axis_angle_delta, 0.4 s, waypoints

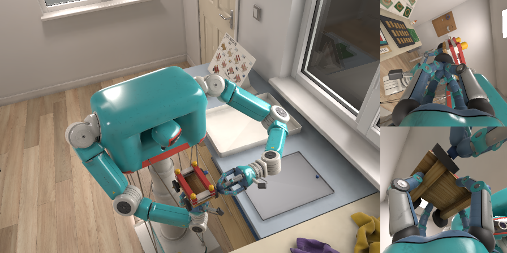R 385 -5 363, -1 -1 100, -100 2 -1, 93, tips 0 -53 123, 39 0 123, 0 53 123, -42 0 124. L 428 70 366, 0 -100 0, 39 0 92, 1, tips 0 7 123, 8 0 123, 0 -8 123, -8 0 123. Base. Camera 919 -254 1203, -66 31 -68, 48 88 -6

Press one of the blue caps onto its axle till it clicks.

right position: -0.1 0.5 0.1; rotation: -0.35 0.03 0.94 1.3; gripper: 7.8; thumb: 0.0 4.1 -0.9; index: -4.8 0.4 -2.9; middle: 0.0 -5.4 -2.0; ring: 5.0 0.4 -3.0
left position: -4.9 2.1 0.1; rotation: -0.64 -0.36 -0.68 0.2; gripper: 0.0; thumb: 0.0 -0.6 -0.3; index: -1.0 0.0 -0.5; middle: 0.0 1.1 -0.6; ring: 1.1 0.0 -0.5
base: 0.0 0.0 0.0
